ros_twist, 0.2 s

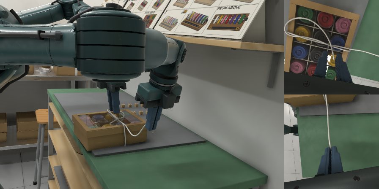R 452 -225 133, 0 26 -97, 98 18 5, 2. L 420 -36 125, 17 1 -99, 5 -100 0, 18. Base. Camera 106 -809 369, 46 86 -22, 89 -45 9

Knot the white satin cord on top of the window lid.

right_twist: {linear: {x: -0.008, y: 0.089, z: 0.131}, angular: {x: -0.10, y: -0.35, z: 0.48}}
right_gripper: {position: 0.005}
left_twist: {linear: {x: 0.011, y: 0.076, z: 0.097}, angular: {x: -0.03, y: -0.04, z: -0.35}}
left_gripper: {position: 0.018}
cmd_vel: {linear: {x: 0.000, y: 0.000}, angular: {z: 0.00}}
